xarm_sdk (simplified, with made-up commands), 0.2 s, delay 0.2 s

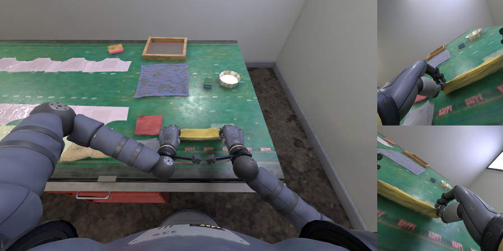R 470 -147 923, 48 7 -88, 88 -4 48, 0, tips 15 43 122, 23 54 125, 6 54 123, -10 43 56, -22 42 51. L 470 51 922, 48 -8 -87, -88 -5 -48, 0, tips 15 -43 122, 24 -54 124, 6 -55 123, -10 -43 56, -22 -42 51. Base. Head 0 55. Camera 122 0 1500, 57 0 -82, 0 -100 0
right.set_servo_cartesian([469.8, -147.3, 922.7, 151.5, -4.9, 90.0])
right.set_gripper_position(0)
right.move_thumb(15.0, 42.6, 122.2)
right.move_index(23.0, 54.5, 124.8)
right.move_middle(5.9, 53.6, 123.1)
right.move_ring(-9.8, 43.0, 56.0)
right.move_little(-22.2, 41.7, 50.7)
left.set_servo_cartesian([470.5, 51.1, 922.3, -151.3, -5.3, -89.8])
left.set_gripper_position(0)
left.move_thumb(14.5, -42.6, 122.0)
left.move_index(24.1, -53.8, 124.4)
left.move_middle(5.8, -54.9, 123.2)
left.move_ring(-9.7, -43.1, 56.4)
left.move_little(-22.0, -42.0, 51.1)
base.move(0.0, 0.0, 0.0)
head.move(0.0, 55.0)

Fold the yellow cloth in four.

right.set_servo_cartesian([448.1, -147.5, 905.6, 149.0, -4.9, 90.2])
right.set_gripper_position(3)
right.move_thumb(17.6, 56.1, 116.1)
right.move_index(21.3, 45.5, 121.2)
right.move_middle(5.1, 48.2, 120.9)
right.move_ring(-9.9, 43.2, 55.9)
right.move_little(-21.6, 41.7, 51.4)
left.set_servo_cartesian([448.2, 50.8, 905.6, -148.9, -5.3, -90.0])
left.move_thumb(16.9, -56.4, 116.3)
left.move_index(21.6, -46.1, 121.3)
left.move_middle(5.8, -49.2, 120.8)
left.move_ring(-9.8, -43.2, 56.2)
left.move_little(-21.5, -41.2, 51.8)
